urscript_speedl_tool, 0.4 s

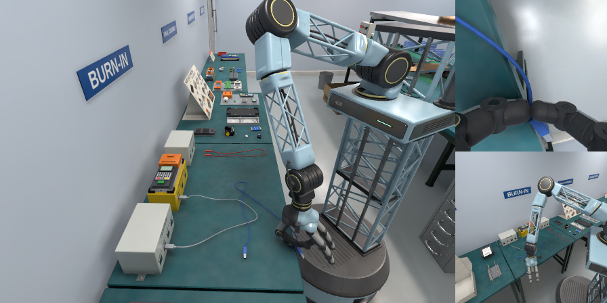R 227 752 552, 4 100 -9, 93 -7 -37, 0, tips 0 -13 157, 30 111 167, 0 9 160, -30 111 167. Base. Camera 756, -1 55 84, 100 2 0

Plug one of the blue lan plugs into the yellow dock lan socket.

speedl(in_tool([-0.009, -0.011, -0.004, 0.00, 0.00, 0.00]), a=5)
rq_move(254)
set_thumb([0.000, 0.000, 0.000])
set_index([0.000, 0.004, -0.002])
set_middle([0.000, 0.000, 0.000])
set_ring([0.000, 0.004, -0.002])
set_base([0.000, 0.000, 0.000])
